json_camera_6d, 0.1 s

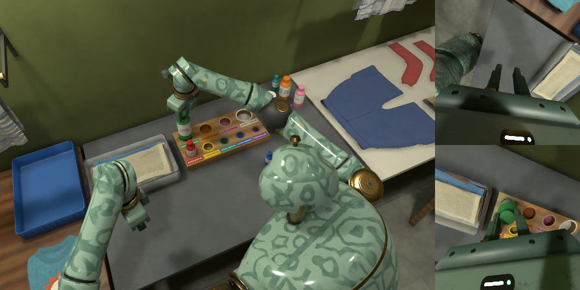R -120 -103 1106, -12 49 86, 55 -69 47, 29. L -205 197 835, 4 60 80, -59 -63 50, 25. Base. Camera 967, -4 -60 -80
{"right": {"position": [-0.120, -0.103, 1.106], "rotation": [-0.826, -0.531, 0.187, 0.550, -0.690, 0.471], "gripper": 0.029}, "left": {"position": [-0.205, 0.197, 0.835], "rotation": [-0.807, 0.489, -0.330, -0.589, -0.634, 0.501], "gripper": 0.025}, "base": [0.000, 0.000, 0.000]}

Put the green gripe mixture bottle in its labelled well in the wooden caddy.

{"right": {"position": [-0.120, -0.102, 1.106], "rotation": [-0.827, -0.531, 0.187, 0.549, -0.690, 0.472], "gripper": 0.024}, "left": {"position": [-0.204, 0.197, 0.835], "rotation": [-0.807, 0.489, -0.330, -0.589, -0.634, 0.501], "gripper": 0.025}, "base": [0.000, 0.000, 0.000]}
